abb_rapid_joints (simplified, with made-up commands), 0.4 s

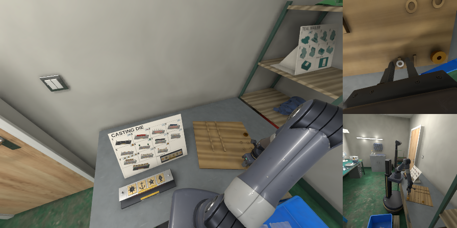R joints 40 50 98 0 32 -55, 378 -263 24, 0 0 -100, 27 -96 0, 32. Torso joints 537. Base. Head 9 45. Camera 21 165 765, 70 11 -71, 16 -99 0
MoveAbsJ [39.6,50.0,98.0,-0.2,31.8,-55.0], v10, fine, tool0;
g_MoveTo 32.1;
Set_torso [536.6];
Set_base [0.0,0.0,0.0];
Set_head [8.9,45.0];

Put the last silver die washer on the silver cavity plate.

MoveAbsJ [39.5,49.9,98.1,-0.2,31.9,-55.0], v10, fine, tool0;
g_MoveTo 29.1;
Set_base [-0.2,0.0,0.0];
